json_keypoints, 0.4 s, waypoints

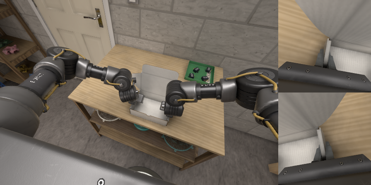R 526 -58 26, 49 -6 -87, -10 -99 1, 9. L 555 150 23, 52 -6 -85, -10 -99 0, 9. Base. Head 15 52. Camera 121 20 667, 59 16 -79, 27 -96 0
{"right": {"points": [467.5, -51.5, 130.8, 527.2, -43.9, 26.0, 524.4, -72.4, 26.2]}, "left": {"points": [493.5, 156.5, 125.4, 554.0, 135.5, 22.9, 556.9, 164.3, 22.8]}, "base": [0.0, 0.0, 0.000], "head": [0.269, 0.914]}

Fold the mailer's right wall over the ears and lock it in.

{"right": {"points": [459.4, -52.3, 115.9, 529.3, -45.1, 17.7, 526.5, -72.8, 17.6]}, "left": {"points": [492.0, 156.9, 119.6, 554.3, 139.9, 17.9, 556.4, 159.8, 17.9]}, "base": [-0.1, 0.0, 0.000]}
